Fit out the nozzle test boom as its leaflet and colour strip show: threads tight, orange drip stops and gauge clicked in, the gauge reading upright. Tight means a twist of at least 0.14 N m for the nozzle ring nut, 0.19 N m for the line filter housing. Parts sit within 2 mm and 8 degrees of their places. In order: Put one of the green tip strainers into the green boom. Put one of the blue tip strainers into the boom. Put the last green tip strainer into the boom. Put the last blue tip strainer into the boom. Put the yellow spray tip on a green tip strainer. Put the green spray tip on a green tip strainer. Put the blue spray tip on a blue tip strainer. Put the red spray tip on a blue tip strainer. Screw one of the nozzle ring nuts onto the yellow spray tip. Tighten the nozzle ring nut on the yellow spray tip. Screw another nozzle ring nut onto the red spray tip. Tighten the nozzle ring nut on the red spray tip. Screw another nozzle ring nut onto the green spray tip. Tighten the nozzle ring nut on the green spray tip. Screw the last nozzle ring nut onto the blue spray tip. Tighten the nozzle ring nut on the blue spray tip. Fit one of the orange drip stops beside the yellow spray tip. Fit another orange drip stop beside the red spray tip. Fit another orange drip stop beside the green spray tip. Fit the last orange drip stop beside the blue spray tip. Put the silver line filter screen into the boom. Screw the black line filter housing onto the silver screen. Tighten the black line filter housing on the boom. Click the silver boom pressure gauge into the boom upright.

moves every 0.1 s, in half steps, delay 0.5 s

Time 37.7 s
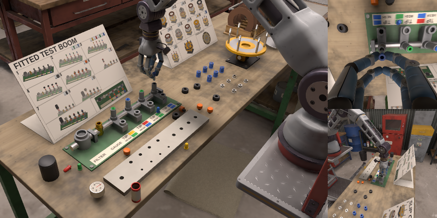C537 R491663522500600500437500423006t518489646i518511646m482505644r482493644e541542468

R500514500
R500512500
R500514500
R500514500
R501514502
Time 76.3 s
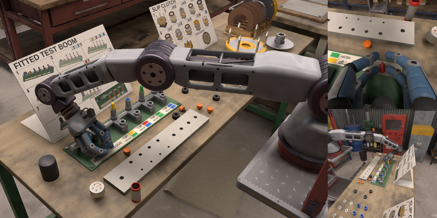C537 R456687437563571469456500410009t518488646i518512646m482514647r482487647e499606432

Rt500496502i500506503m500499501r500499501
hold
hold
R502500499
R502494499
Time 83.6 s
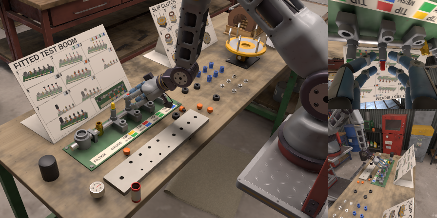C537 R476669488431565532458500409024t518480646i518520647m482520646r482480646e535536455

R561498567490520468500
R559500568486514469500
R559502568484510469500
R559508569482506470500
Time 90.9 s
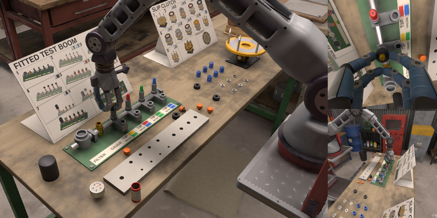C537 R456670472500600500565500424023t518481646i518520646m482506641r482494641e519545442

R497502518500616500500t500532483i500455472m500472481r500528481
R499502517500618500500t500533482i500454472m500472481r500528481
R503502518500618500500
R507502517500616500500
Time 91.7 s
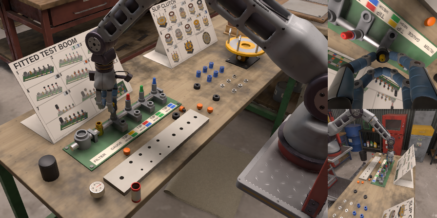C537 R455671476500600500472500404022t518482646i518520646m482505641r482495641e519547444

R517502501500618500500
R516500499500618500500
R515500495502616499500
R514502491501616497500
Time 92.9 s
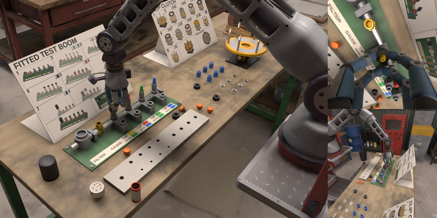C537 R464671476500600500475500597022t518482646i518520646m482505641r482495641e523542444

R487502492502618499500
R486502494500618500500
R485502498500618500500
R484502501500608500500t501525488i499463481m500478487r500522487
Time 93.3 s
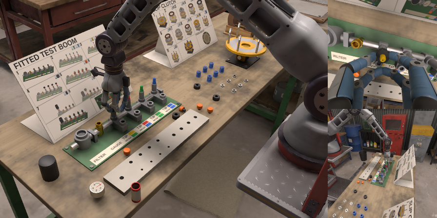C537 R463671472500600500558500582022t518482646i518520646m482505641r482495641e522542442

R490502501500566500500t500509497i500486496m500492496r500508496
R498502501500512500500t500499500i500499500m500500501r500500501
R509502501500452500500i500501500m500501500r500499500
R515502502500406500500
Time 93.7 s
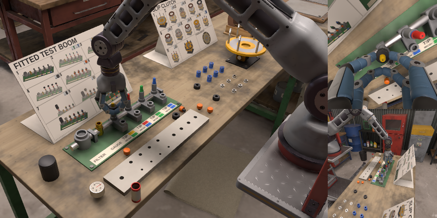C537 R459671471500600500600500508022t518482646i518520646m482505641r482495641e521543441

R516500503498386501500t500500499m500500499r500500499
R516500505497382499500t500498500i500502500m500502500r500498500
R516500510500382500500t500494500i500506500m500510502r500490502
R512500511500382500500t500493500m500514503r500486503
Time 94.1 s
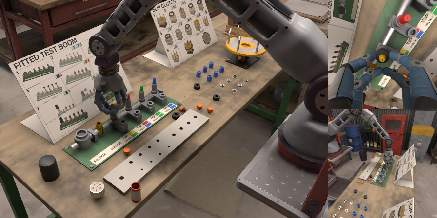C537 R459671471500600500600500495026t518480646i518521647m482507642r482493642e520543441

R509500514498382501500t500495501i500503500m500514504r500486504
R505500517498382501500t500500501m500510503r500490503
R503500518500384500500i500499500m500506502r500494502
R499500517500384500500
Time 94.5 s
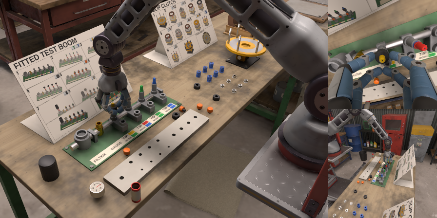C537 R463671472500600500561500579034t518475646i518525647m482512643r482488643e522542442

R493500517498382501500m500502500r500498500
R490500516498382501500
R487500512498382501500m500501500
R484500509500382500500
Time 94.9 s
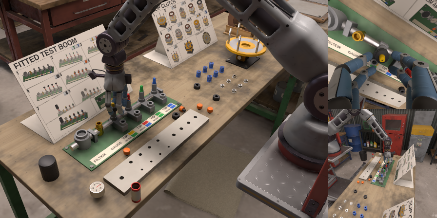C537 R464671476501600501478500598037t518474647i518526647m482524646r482476646e523542444

R483500505501384502500
R482500502498384501500
R483500499498382501500
R484500495500382500500t501503499i500498500m500498500r500501500
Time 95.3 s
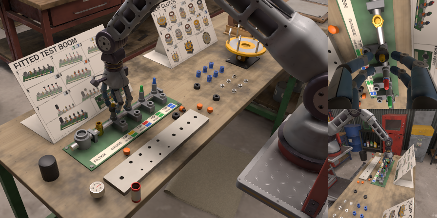C537 R461671479500600500411500546036t518474647i518526647m482525646r482474646e522544446

R484498490500382500500t501506499i500495500m500495500r500505500
R486500490498390501500t500509500i500491500m500492500r500508500
R493502492498428501500i500490500m500490500r500511500
R497500497500470500500t500499500i500498500m500495500r500505500
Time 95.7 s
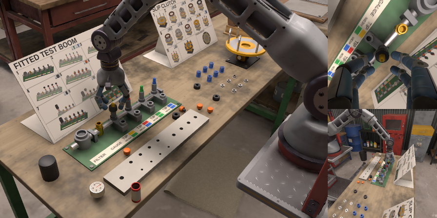C537 R458671479500600500408500461036t518474647i518526647m482526647r482474646e520547446

R499502498500496500500i500500499m500495500r500505500
R501502502500512500500t500515494i500480492m500485493r500515493
R506500506500552500500t500528488i500464482m500469483r500531483
R512500511502594499500t500536481i500454471m500461472r500538473
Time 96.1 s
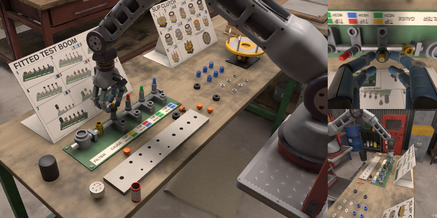C537 R456671477500600500448500414026t518480647i518521647m482519647r482481646e519548445

R514500510502616499500i500454471m500470478r500530479
R515500508502618499500
R518500503500618500500m500471480
R516498499500618500500
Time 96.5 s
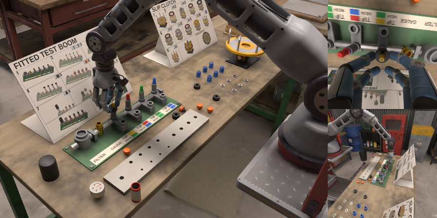C537 R456671478500600500430500429023t518481646i518520646m482505642r482495642e519548445

R515498495502618499500
R515500493502618499500
R513500489500620500500
R510500486500620500500
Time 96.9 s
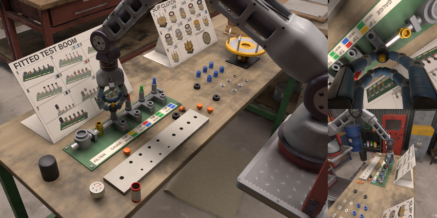C537 R459672479500600500400500497022t519482646i518520646m482505641r482495641e521546446

R506500486502618499500
R503498484502618499500
R499500484500618500500
R495500485500618500500
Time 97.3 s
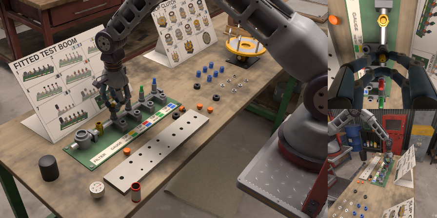C537 R463672477500600500443500582022t519482646i518519646m482505641r482495641e522544445

R491500486502620499500
R490500487502620499500
R486500490500618500500
R486500494500618500500
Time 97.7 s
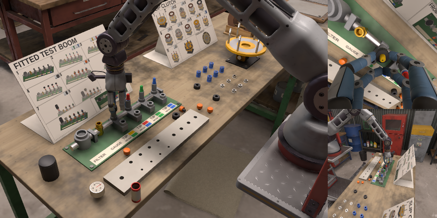C537 R464672474500600500516500599022t519482646i518519646m482505641r482495641e522542443

R484500497502618499500
R484500501501610497500
R490500501499570498500
R498500501500526500500
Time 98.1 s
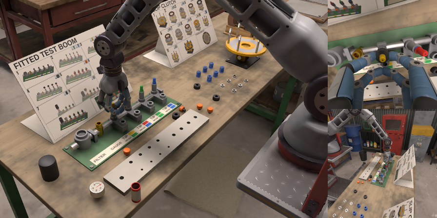C537 R461672471500600500586500551022t518482646i518519646m482505641r482495641e521542442

hold
hold
R503500501500496500500t500526487i500463481m500477486r500523486
R504500501500486500500t500509497i500486496m500491496r500508496
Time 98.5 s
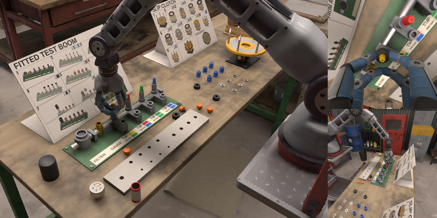C537 R458672471500600500598500480022t518482646i518519646m482505641r482495641e520544441

R509500501500450500500t500499500i500500501m500499500r500500501
R515500502500410500500i500501500m500500499r500499500
R518500503500390500500m500500499
R516500505499386498500t500500499i500500499m500500499r500500499
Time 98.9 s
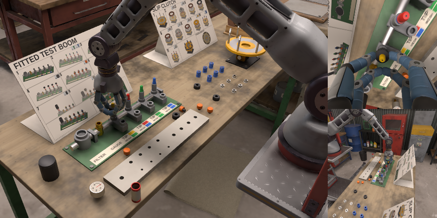C537 R458672471500600500598500480022t518481646i518519646m482505642r482495641e520544441

R516500510500386500500t500498500i500502500m500502500r500498500
R512500513498388501500t500494500i500506500m500510502r500490502
R509500514498388501500t500493500m500515503r500486503
R505502515500388500500i500503500m500515504r500486504
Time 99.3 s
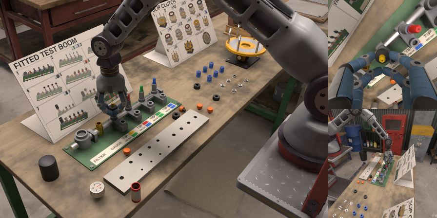C537 R461672471500600500590500543027t519479647i518521647m482507642r482493642e521542441

R503500516500388500500t500499500m500510503r500490503
R499500517500388500500t500502500m500506502
R495500518498388501500r500497500
R492500515498386501500r500498500
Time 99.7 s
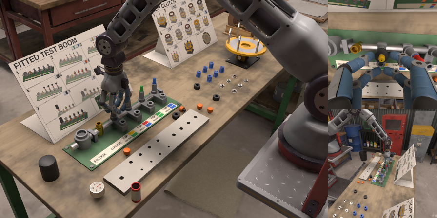C537 R463672474500600500528500596038t519472647i518526647m482517644r482483644e522542443

R489500512500386500500m500501500
R487500511500388500500
R483500507498388501500
R485500505498388501500t500502500i500497500m500498500r500501500
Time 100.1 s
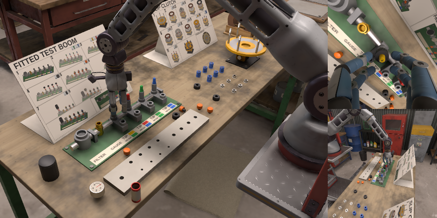C537 R463672477500600500457500590038t519473647i518526647m482525647r482476646e522543445

R483500499500388500500t500505500i500494500m500494500r500505500
R484500497500394500500t500508500i500491500m500491500r500508500
R489500497500432500500t500510500i500494500m500495500r500510500
R496500501500472500500t499500500i500494500m500495500r500505500
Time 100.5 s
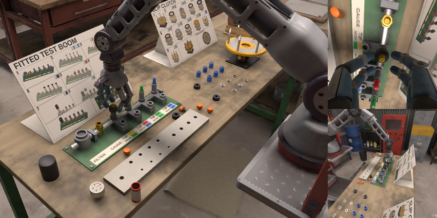C537 R461672479500600500404500528037t519474647i518526647m482526647r482475646e521545446

R500500500500496500500t500499499i500499499m500495500r500505500
R503500501500510500500t500514495i500480492m500483493r500515494
R507500502500548500500t500527488i500464481m500468482r500531483
R513500502500584500500t500535481i500453470m500461472r500538473
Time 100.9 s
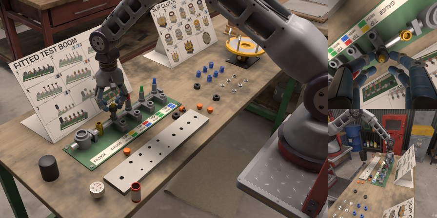C537 R457672479501600500409501459026t519479647i518521648m482519647r482481646e520547445

R515500502500602500500m500470478r500530478
R515500500502604499500m500470480r500530479
R513498496502604499500t500533482m500471480
R513498494502604499500
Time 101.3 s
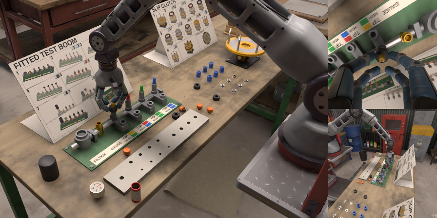C537 R458672479501600500402501479023t518481646i518519647m482505641r482495642e520547446

R512500492500606500500
R509500489500606500500
R507500487502604499500
R504500486502604499500
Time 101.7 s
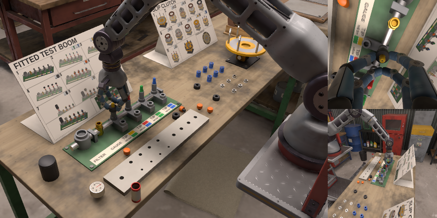C537 R462672479501600500415500553022t518481646i518519647m482504641r482495641e522545446

R502500485500606500500
R500500485500606500500
R496500487502604499500
R494500487502602499500
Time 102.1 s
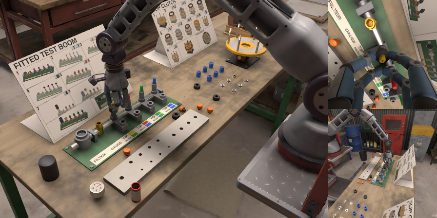C537 R463672476500600500477500597022t518481646i518519647m482504641r482495641e522543445

R493500490500594500500
R493500492500584500500
R492500494500574500500
R492500496500562500500
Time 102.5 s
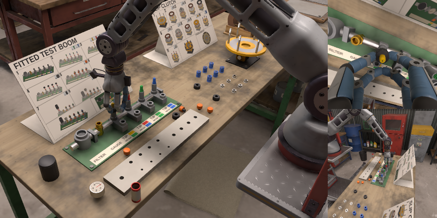C537 R463672473500600500544500590022t518481646i518519647m482504641r482495641e522542443

R496500499500538500500
hold
hold
Rt503533482i499454470
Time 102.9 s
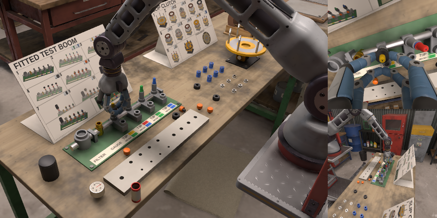C537 R461672471500600500591500542022t517481646i518519647m482504641r482495641e521543442

Rt502526488i499463480m500477486r500524486
R500498500t501509497i500486495m500491496r500509496
Rt499500500i500500501m500500501r500501500
Rt500499500i500501500m500501500r500500499
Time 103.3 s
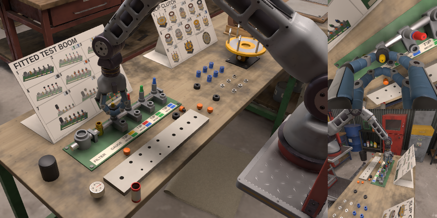C537 R461672471500600500594500533023t516480646i518520647m482505642r482494642e521543442

R501496502r500500499
R503480501t500500499i500500499m500500499r500500499
R506460505500496500500t500498499i500502499m500502499r500498499
R521442519500474500500t501494500i500506500m500510502r500490502
R537438537500448500500t502498500i500501500m500511503r500490503
R557452555500422500500t502497501i500503500m500514504r500487504
R570474568499406498500t501498500i500502500m500512503r500489503
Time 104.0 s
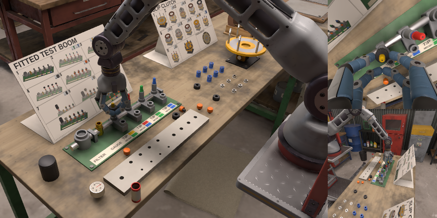C537 R461670471500600500595500532027t516478647i518521647m482507642r482492642e522542441

R575490573499398498500
R573496573500396500500t500499500m500505501r500495501
R573500573500398500500t500501500
R575500573500398500500
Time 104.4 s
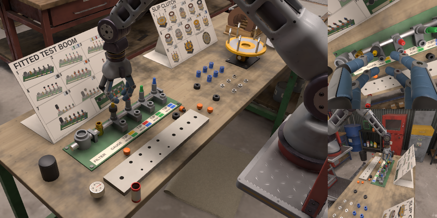C537 R468658478500600500577500563033t518475646i518524647m482517645r482482645e530533443

R573502573500398500500
R573502572500398500500
R575508571500396500500
R576512575500396500500
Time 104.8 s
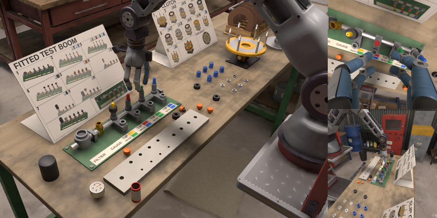C537 R487657496500600500504500600037t518473646i518526647m482526647r482474647e539530452

R573526573500398500500
R572538570500400500500
R570548568500404500500
R567552567500406500500
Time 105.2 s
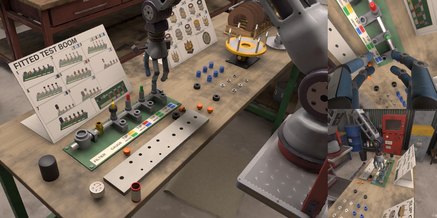C537 R503658512500600500433500574037t518474646i518526647m482526647r482474647e547529460

R566554565502406499500
R568554565502406499500
R566552563500412500500
R558548559500418500500
